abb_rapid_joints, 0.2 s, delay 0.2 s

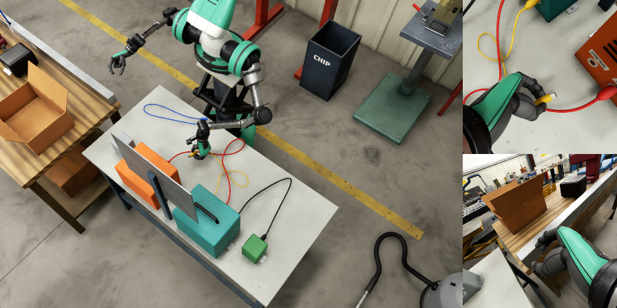R joints -38 49 43 137 32 -51 102, 443 -405 194, 71 41 -57, 50 -87 0, 32, tips 15 23 125, 24 70 125, 6 71 125, -10 40 66, -21 39 60. L joints 40 48 -32 104 51 -97 120, 517 244 76, 17 -59 -79, -15 -81 57, 12, tips 15 -35 123, 23 -62 124, 7 -62 124, -10 -43 55, -22 -42 50. Torso joints 290. Base. Camera 1189 1076 1936, -37 -32 -87, -63 77 -1
T_ROB_R: MoveAbsJ [-37.9,49.1,42.8,137.0,32.1,-50.8,102.4], vmax, fine, tool0;
T_ROB_R: g_MoveTo 32.4;
T_ROB_R: Set_thumb [14.6,23.1,124.6];
T_ROB_R: Set_index [23.6,70.2,125.1];
T_ROB_R: Set_middle [6.5,70.8,125.5];
T_ROB_R: Set_ring [-10.0,40.2,66.1];
T_ROB_R: Set_little [-21.5,39.0,59.6];
T_ROB_L: MoveAbsJ [40.0,47.8,-32.4,103.7,50.9,-96.6,120.4], vmax, fine, tool0;
T_ROB_L: g_MoveTo 11.7;
T_ROB_L: Set_thumb [15.1,-35.1,122.5];
T_ROB_L: Set_index [23.0,-61.6,124.3];
T_ROB_L: Set_middle [6.8,-62.2,124.1];
T_ROB_L: Set_ring [-10.4,-43.1,55.5];
T_ROB_L: Set_little [-22.0,-42.0,50.5];
Set_torso [289.6];
Set_base [0.0,0.0,0.0];

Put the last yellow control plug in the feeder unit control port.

T_ROB_R: MoveAbsJ [-38.0,49.0,42.9,137.0,32.1,-50.7,102.3], vmax, fine, tool0;
T_ROB_R: g_MoveTo 32.1;
T_ROB_R: Set_thumb [14.7,23.1,124.6];
T_ROB_R: Set_index [23.4,70.0,125.1];
T_ROB_R: Set_ring [-10.1,40.5,65.6];
T_ROB_R: Set_little [-21.0,39.1,58.9];
T_ROB_L: MoveAbsJ [47.0,39.0,-34.6,87.7,48.0,-96.5,121.3], vmax, fine, tool0;
T_ROB_L: g_MoveTo 0.0;
T_ROB_L: Set_thumb [19.1,-68.2,105.5];
T_ROB_L: Set_index [21.0,-43.1,117.3];
T_ROB_L: Set_middle [4.9,-43.0,115.0];
T_ROB_L: Set_ring [-10.6,-42.9,55.4];
T_ROB_L: Set_little [-21.3,-41.1,51.1];
Set_base [0.0,0.1,0.0];
